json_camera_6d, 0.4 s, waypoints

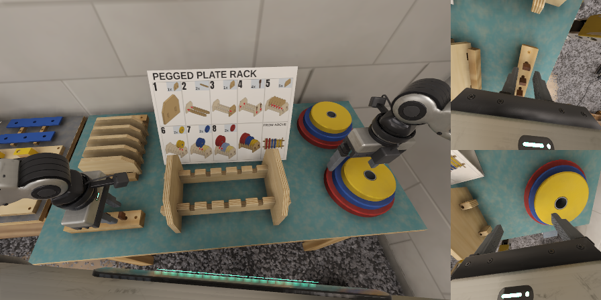R 324 36 502, 0 56 83, 100 -6 4, 100. L -283 157 498, 6 55 83, 9 83 -55, 31. Base. Head 4 56. Camera 594, 0 -56 -83
{"right": {"position": [0.324, 0.036, 0.502], "rotation": [-0.078, -0.828, 0.555, 0.997, -0.064, 0.044], "gripper": 0.100}, "left": {"position": [-0.283, 0.157, 0.498], "rotation": [0.995, -0.102, 0.000, 0.085, 0.829, -0.552], "gripper": 0.031}, "base": [0.000, 0.000, 0.000], "head": [0.069, 0.979]}

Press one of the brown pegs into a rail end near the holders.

{"right": {"position": [0.324, 0.036, 0.502], "rotation": [-0.078, -0.828, 0.555, 0.997, -0.064, 0.044], "gripper": 0.100}, "left": {"position": [-0.284, 0.169, 0.516], "rotation": [0.996, -0.092, 0.002, 0.078, 0.826, -0.559], "gripper": 0.031}, "base": [0.000, 0.000, 0.000], "head": [0.069, 0.977]}
